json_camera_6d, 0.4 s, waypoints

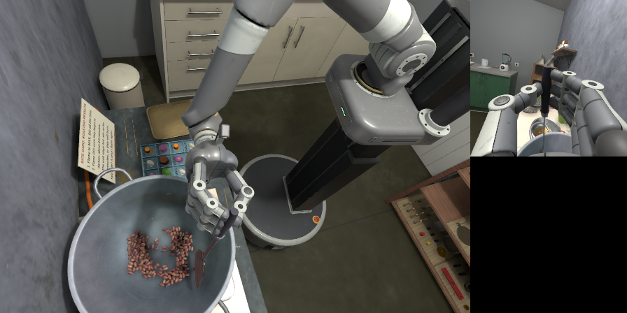R -21 112 480, 23 75 -62, -93 -3 -38, 9, tips 0 -22 175, 30 11 178, 0 11 178, -30 11 178. Base. Camera 950, 18 -48 -86
{"arm": {"position": [-0.021, 0.112, 0.480], "rotation": [0.301, -0.659, -0.689, -0.925, -0.028, -0.378], "gripper": 0.009, "thumb": [0.000, -0.022, 0.175], "index": [0.030, 0.011, 0.178], "middle": [0.000, 0.011, 0.178], "ring": [-0.030, 0.011, 0.178]}, "base": [0.000, 0.000, 0.000]}

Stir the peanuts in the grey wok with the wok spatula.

{"arm": {"position": [-0.035, 0.127, 0.503], "rotation": [0.339, -0.684, -0.646, -0.910, -0.065, -0.409], "gripper": 0.000, "thumb": [0.000, 0.007, 0.161], "index": [0.030, -0.004, 0.171], "middle": [0.000, -0.007, 0.169], "ring": [-0.030, -0.002, 0.172]}, "base": [0.000, 0.000, 0.000]}
